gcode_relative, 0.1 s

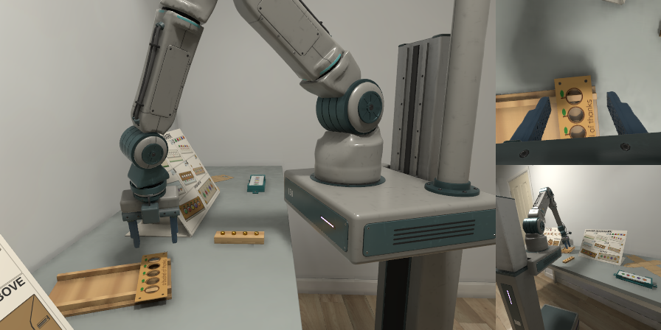R 496 -33 72, 0 -30 -96, -100 -2 0, 68. Base. Camera 425 633 362, -20 -96 -20, -98 21 -3

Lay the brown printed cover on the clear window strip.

G91 G1 X1.4 Y1.8 Z0.1 A-0.1 B-0.1 C0.1 S68.2
